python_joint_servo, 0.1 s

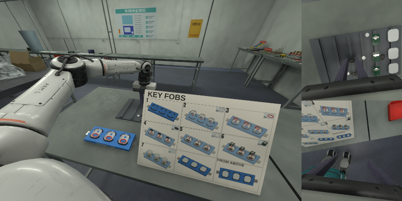R joints 130 51 -88 119 -50 106 -106, 301 -200 1072, 0 0 -100, 0 -100 0, 128. L joints 105 43 -114 67 -75 82 40, 569 351 858, 0 0 -100, 32 -95 0, 27. Torso joints 277. Base. Camera 145 47 1264, 70 44 -57, 53 -85 0
right.servo_j([2.276, 0.897, -1.528, 2.086, -0.875, 1.843, -1.844])
right.gripper.move(0.128)
left.servo_j([1.828, 0.752, -1.986, 1.176, -1.305, 1.427, 0.691])
left.gripper.move(0.027)
torso.move(0.277)
base.move(0.000, 0.000, 0.000)

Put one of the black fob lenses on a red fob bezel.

right.servo_j([2.277, 0.896, -1.528, 2.086, -0.874, 1.843, -1.842])
left.servo_j([1.896, 0.843, -1.986, 1.331, -1.322, 1.459, 0.754])
left.gripper.move(0.026)
